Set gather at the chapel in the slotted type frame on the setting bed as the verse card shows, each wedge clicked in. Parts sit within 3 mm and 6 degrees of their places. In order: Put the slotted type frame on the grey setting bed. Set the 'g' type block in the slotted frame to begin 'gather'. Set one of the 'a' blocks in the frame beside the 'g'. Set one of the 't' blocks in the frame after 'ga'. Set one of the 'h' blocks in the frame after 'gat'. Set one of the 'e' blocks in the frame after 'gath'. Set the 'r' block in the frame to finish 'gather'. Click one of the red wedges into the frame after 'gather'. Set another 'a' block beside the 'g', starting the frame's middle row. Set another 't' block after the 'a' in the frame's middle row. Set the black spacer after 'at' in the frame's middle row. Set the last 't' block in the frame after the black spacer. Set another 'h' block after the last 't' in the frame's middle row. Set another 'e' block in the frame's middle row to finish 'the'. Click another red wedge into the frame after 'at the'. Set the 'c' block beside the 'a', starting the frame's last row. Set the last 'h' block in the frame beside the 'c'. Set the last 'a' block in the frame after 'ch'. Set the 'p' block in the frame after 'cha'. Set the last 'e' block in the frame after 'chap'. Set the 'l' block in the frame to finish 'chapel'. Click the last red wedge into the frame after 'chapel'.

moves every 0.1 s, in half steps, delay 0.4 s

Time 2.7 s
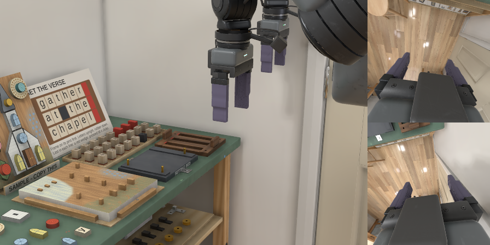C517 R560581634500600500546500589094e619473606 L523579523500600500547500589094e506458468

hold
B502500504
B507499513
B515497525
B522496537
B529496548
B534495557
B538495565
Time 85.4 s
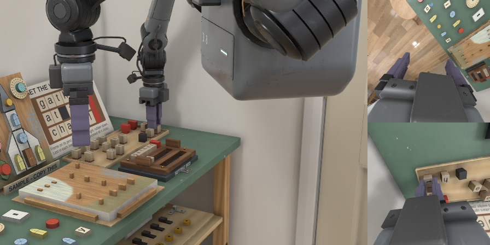C517 R476638678500600500455500411019e495505635 L455579490500600500481500598094e476458436

R500450484498508500500
R502464468498522500500
R505482439500542500500
R506494413500558500500
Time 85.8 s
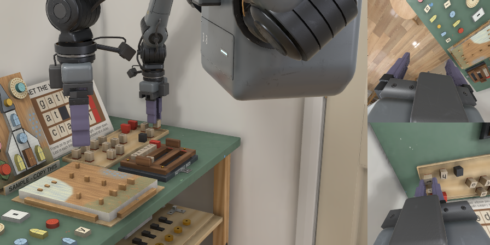C517 R477631678500600501455501411019e495500634 L455579490500600500481500598094e476458436

R507500392500570500500
R509502384498576498500
R508502382498578498500
R508500382500578500500
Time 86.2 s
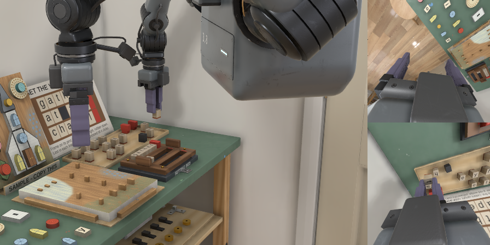C517 R477623670500600500440500420019e498489631 L455579490500600500481500598094e476458436

R508500382500578500500
R509500384500578500500
R507500392498572500500
R507502403498564500500
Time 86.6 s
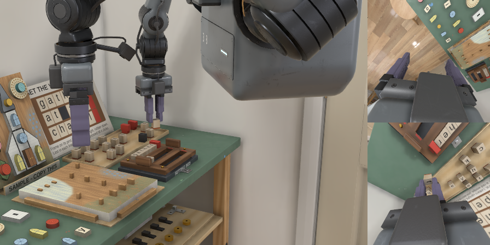C517 R479623645500600500406500465019e503483630 L455579490500600500481500598094e476458436

R504510429500548500500
R501520456500530500500
R502526480498514498500
R502528496
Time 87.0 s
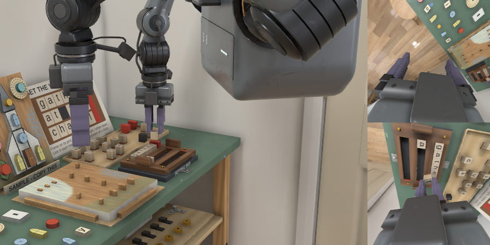C517 R480623620500600500403500523019e507483630 L455579490500600500481500598094e476458436

R500520502500500500500
R500510500
hold
hold
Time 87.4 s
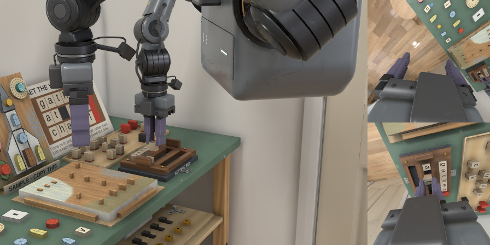C517 R481627609500600500412500547019e505489632 L455579490500600500481500598094e476458436

hold
hold
hold
R500502500
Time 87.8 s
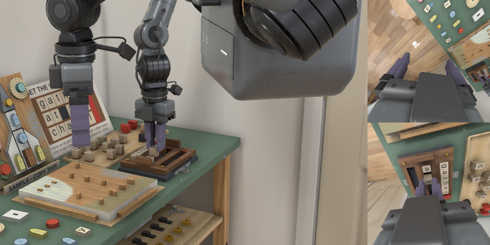C517 R481630609500600500412500547019e504492633 L455579490500600500481500598094e476458436

R498504500
R498508500
R498510498
R500510496
R497510494
R497510494
R498510496
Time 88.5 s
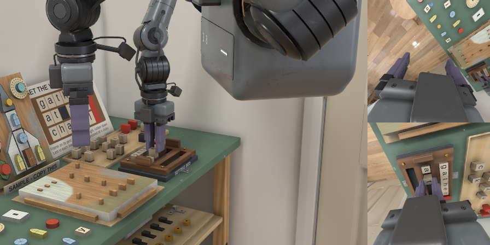C517 R481631609500600500412500547019e503493633 L455579490500600500481500598094e476458436

R500508498
R500508498
R500508500
R500504500
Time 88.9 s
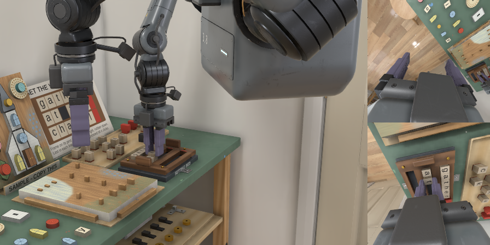C517 R480633608500600500412500547019e502495634 L455579490500600500481500598094e476458436

R500500500500500500511
hold
hold
hold
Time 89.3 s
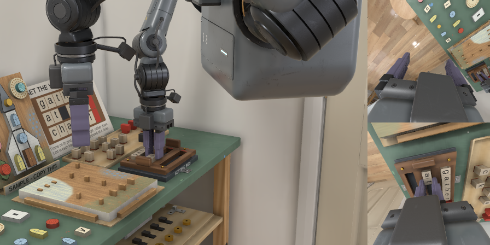C517 R480635608500600500412500547019e502497634 L455579490500600500481500598094e476458436

hold
hold
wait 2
R500486500
R498472502
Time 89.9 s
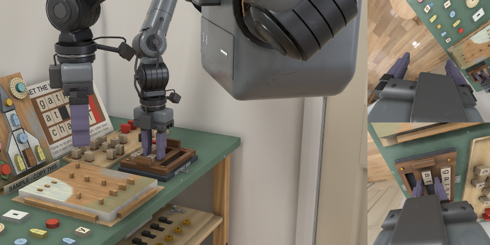C517 R480635608500600500412500547030e502498634 L455579490500600500481500598094e476458436

R496468515
R496470531500498500500
R489482558500496500500
R482494585500494500500
R480500601500494500500
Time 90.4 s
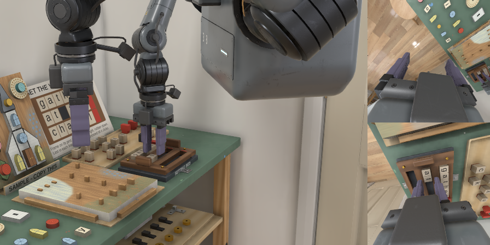C517 R480631608500600500412500547030e503495634 L455579490500600500481500598094e476458436

R478500607500494500500
R479500611500494500500
R479500611500494500500
R478500603500494500500
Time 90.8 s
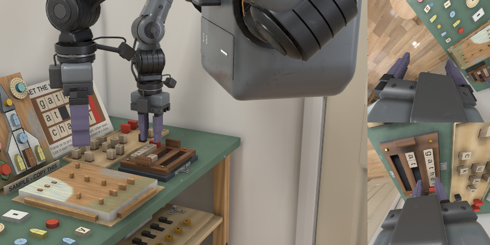C517 R477628623500600500410500544030e505488632 L455579490500600500481500598094e476458436

R479500591
R486506566502496500500
R493516541
R498520518
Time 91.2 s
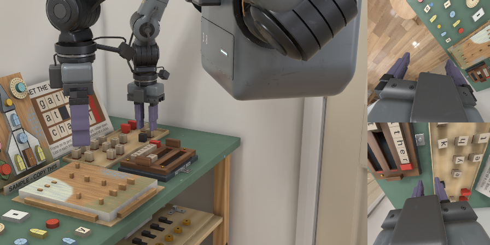C517 R472628648500600499408501539030e504490632 L455579490500600500481500598094e476458436

R498520504
R500514500
R500508500
hold
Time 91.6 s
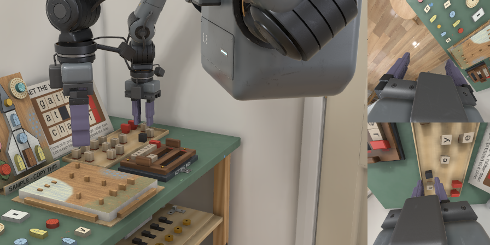C517 R470630660501600500407501537030e501495634 L455579490500600500481500598094e476458436

hold
hold
hold
R500506500
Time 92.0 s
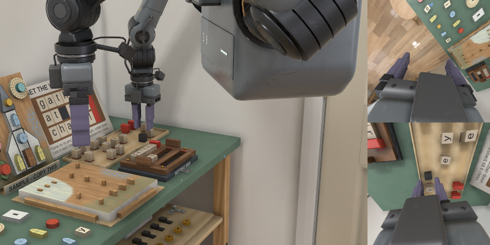C517 R470633661500600500407500537030e500498634 L455579490500600500481500598094e476458436

R500514500500498502500
R502520500
R502520500
R498514500
R498508500
R500504500
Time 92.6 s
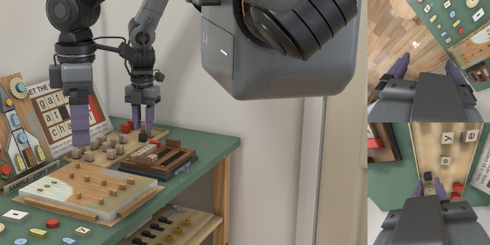C517 R469634661500600500407500537030e500499634 L455579490500600500481500598094e476458436

hold
R500500500500500500470
hold
R500502500
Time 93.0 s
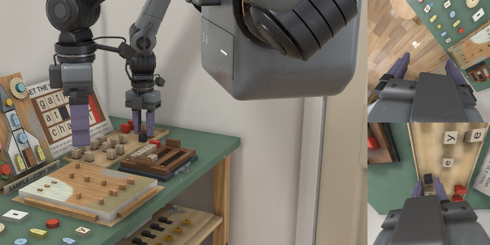C517 R470637661500600500407500536030e500502635 L455579490500600500481500598094e476458436

hold
hold
hold
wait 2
R500484500
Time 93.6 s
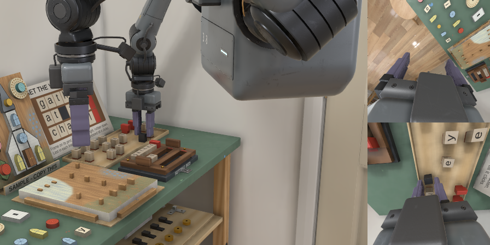C517 R470638661500600500407500536022e499502635 L455579490500600500481500598094e476458436

R500468500
R498452500
R500444498
R505450487
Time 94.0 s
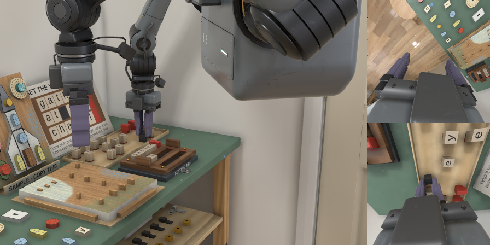C517 R470638661500600500407500536019e499502635 L455579490500600500481500598094e476458436

R509464473498502498500
R514482448500504498500
R521496425500506500500
R527502408500506500500
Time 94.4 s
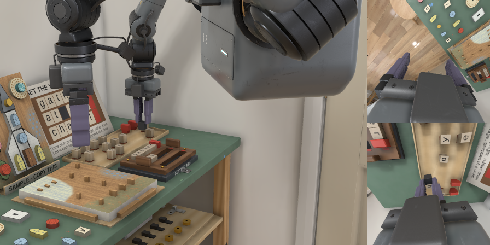C517 R470627660499600501407499536019e502494633 L455579490500600500481500598094e476458436

R529500402500506500500
R527500400498506500500
R527500400498506500500
R527500406500506500500
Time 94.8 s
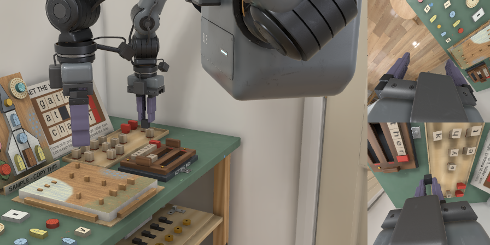C517 R474623647500600500408500540019e504486631 L455579490500600500481500598094e476458436

R524502417500506500500
R517512440
R510522465498502500500
R504528483
